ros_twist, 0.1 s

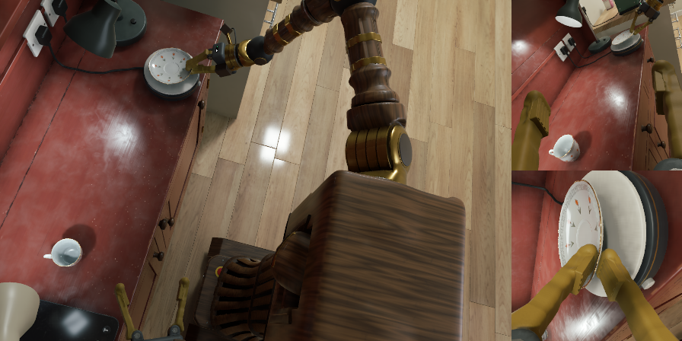R 477 -511 70, 82 15 -55, -54 -10 -83, 2. L 382 89 256, 36 -93 -10, -92 -34 -22, 100. Camera 318 124 1037, -8 -37 -93, -96 -22 17

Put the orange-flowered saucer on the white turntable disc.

right_twist: {linear: {x: 0.000, y: 0.000, z: 0.000}, angular: {x: 0.00, y: 0.00, z: 0.00}}
right_gripper: {position: 0.000}
left_twist: {linear: {x: 0.000, y: 0.000, z: 0.000}, angular: {x: 0.00, y: 0.00, z: 0.00}}
left_gripper: {position: 0.100}
